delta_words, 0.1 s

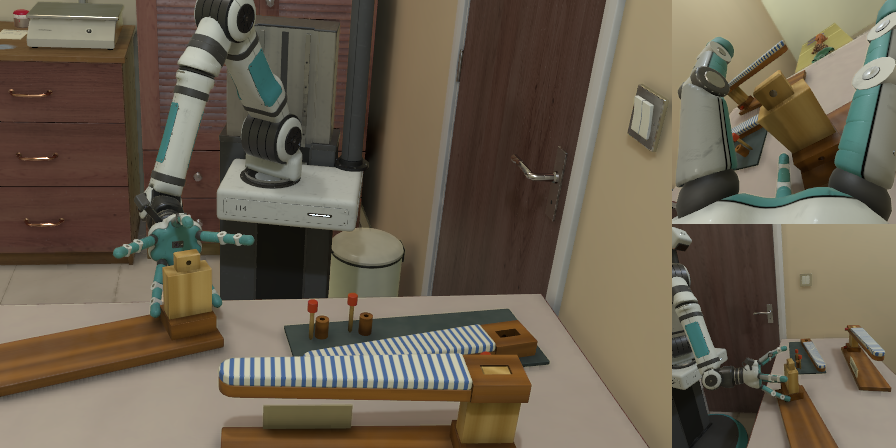R -214 706 1239, 36 2 -93, -3 100 1, 158, tips 0 -90 147, 113 -37 129, 55 79 145, -53 73 146, -113 -37 129. Base. Camera 1629, 3 44 90, 100 -6 0

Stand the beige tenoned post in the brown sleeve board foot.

R right 25 up 7 away 16 tipaway 5 ccw 3 tipleft 5t500503500i500500500m497494502r502497500l501501500 B500500500
